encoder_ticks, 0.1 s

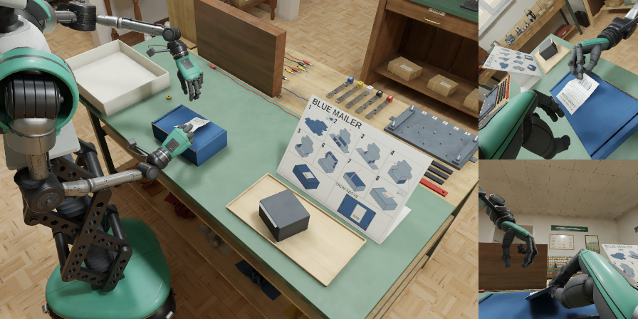R joints -20 -1 -12 91 152 -32 -125, 417 -20 930, 66 67 -34, 60 -21 77, 0, tips 15 38 125, 23 47 125, 6 49 123, -10 43 56, -22 42 51. L joints 59 44 -71 88 93 -57 -46, 484 110 974, 0 1 -100, -20 98 1, 32, tips 15 -23 125, 24 -70 126, 6 -70 125, -10 -40 66, -21 -39 60. Torso joints 399. Base. Camera 101 -1065 1847, 32 63 -71, 89 -45 0
1823,2035,1908,3084,3782,1685,622,0,15,38,125,23,47,125,6,49,123,-10,43,56,-22,42,51,2715,2552,1238,3046,3111,1401,1520,32,15,-23,125,24,-70,126,6,-70,125,-10,-40,66,-21,-39,60,399,0,0,2048

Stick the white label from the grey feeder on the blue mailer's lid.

1822,2036,1909,3084,3781,1685,622,0,18,46,122,21,42,123,5,46,121,-10,43,56,-21,42,51,2711,2540,1225,3056,3067,1435,1596,32,15,-23,125,24,-70,126,6,-70,126,-10,-40,66,-21,-39,60,399,0,0,2048
